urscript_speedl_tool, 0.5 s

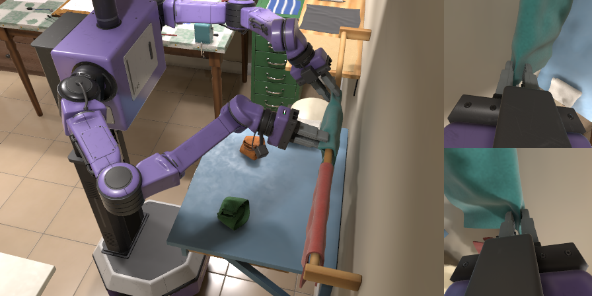R 218 711 754, 94 22 -25, 21 -98 -6, 15. L 273 701 927, 63 76 -17, -73 65 19, 20. Base. Camera 1865, -2 70 72, 100 3 0

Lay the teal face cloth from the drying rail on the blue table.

speedl(in_tool([0.000, 0.000, -0.009, 0.00, 0.00, 0.00]), a=5) # right
rq_move(228) # right
speedl(in_tool([0.000, 0.000, -0.009, 0.00, 0.00, 0.00]), a=5) # left
rq_move(218) # left
set_base([0.000, 0.000, 0.000])
